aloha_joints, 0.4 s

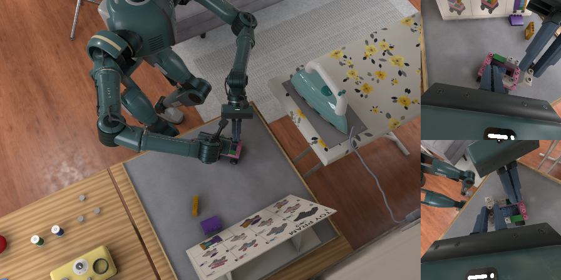R joints 106 52 -111 77 -39 81 -88, 497 -237 118, -17 62 -77, 96 27 0, 14. L joints 73 2 -74 77 -122 50 14, 548 -192 86, 40 -68 -62, -86 -51 0, 3. Torso joints 237. Base. Camera 779 -800 1391, -21 38 -90, 86 51 1
[1.272, 0.039, -1.285, 1.347, -2.125, 0.873, 0.247, 0.03, 1.856, 0.910, -1.936, 1.348, -0.674, 1.418, -1.533, 0.13, 0.237, 0.000, 0.000, 0.000]

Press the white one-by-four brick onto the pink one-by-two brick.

[1.261, 0.039, -1.289, 1.344, -2.134, 0.860, 0.246, 0.06, 1.855, 0.910, -1.936, 1.346, -0.673, 1.419, -1.534, 0.00, 0.237, 0.000, 0.000, 0.000]
